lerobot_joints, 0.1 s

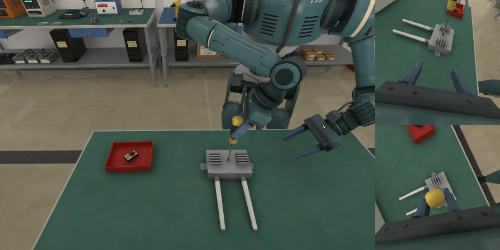R joints 95 16 -102 80 -94 101 -29, 503 -123 197, -1 -39 -92, -100 -3 2, 33. L joints 14 29 -25 110 -114 67 -39, 440 71 103, 26 -74 -62, -94 -33 0, 70. Torso joints 442. Base. Camera 922 -157 591, -70 -19 -69, -25 97 -1
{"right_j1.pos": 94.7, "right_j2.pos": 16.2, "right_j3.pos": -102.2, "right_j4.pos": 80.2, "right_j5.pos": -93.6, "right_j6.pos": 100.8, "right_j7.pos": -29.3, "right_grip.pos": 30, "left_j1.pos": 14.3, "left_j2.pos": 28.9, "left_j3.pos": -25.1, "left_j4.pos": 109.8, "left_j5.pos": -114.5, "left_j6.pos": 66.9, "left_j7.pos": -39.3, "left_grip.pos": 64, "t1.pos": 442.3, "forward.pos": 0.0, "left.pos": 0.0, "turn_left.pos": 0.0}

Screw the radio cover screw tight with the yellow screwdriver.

{"right_j1.pos": 94.1, "right_j2.pos": 13.5, "right_j3.pos": -103.2, "right_j4.pos": 69.1, "right_j5.pos": -84.9, "right_j6.pos": 103.2, "right_j7.pos": -8.0, "right_grip.pos": 0, "left_j1.pos": 14.3, "left_j2.pos": 28.9, "left_j3.pos": -25.1, "left_j4.pos": 109.7, "left_j5.pos": -114.4, "left_j6.pos": 66.9, "left_j7.pos": -39.3, "left_grip.pos": 64, "t1.pos": 442.3, "forward.pos": 0.0, "left.pos": -0.1, "turn_left.pos": 0.0}
